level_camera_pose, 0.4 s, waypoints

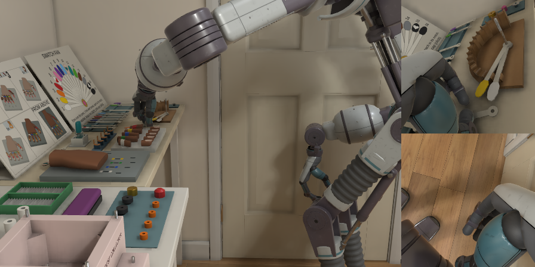R 484 758 1664, 58 77 -25, -72 63 29, 37, tips 21 29 153, 30 87 155, 6 87 154. L -211 421 1562, -6 99 10, 48 12 -87, 0, tips 24 -44 133, 27 -73 135, 9 -54 93. Base. Camera 1204, -1 28 96, 100 2 0
R621690666558577475428563529037t500500500i500500500m500500500 L447605640494599510548512413000t500500500i500500500m500500500 B500500500

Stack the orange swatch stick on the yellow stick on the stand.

R621689666558577475428563529037i500500499 L447604640494599510548511413002t501503500i500499500
